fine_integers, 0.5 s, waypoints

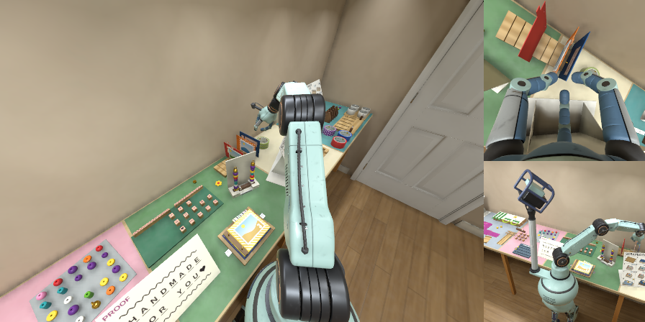R 515 -504 268, 50 0 -86, 1 -100 1, 28, tips 0 -21 147, 19 11 147, -20 12 146. Base. Camera 28 149 741, 51 -54 -67, -73 -69 0
51526,-50386,26839,30271,238,8146,2766,0,-2100,14693,1867,1088,14685,-1966,1170,14639,0,0,0

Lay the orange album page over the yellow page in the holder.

51189,-50748,17379,30173,157,8187,1589,0,-1585,14594,1351,784,14591,-1515,833,14584,0,-8,0
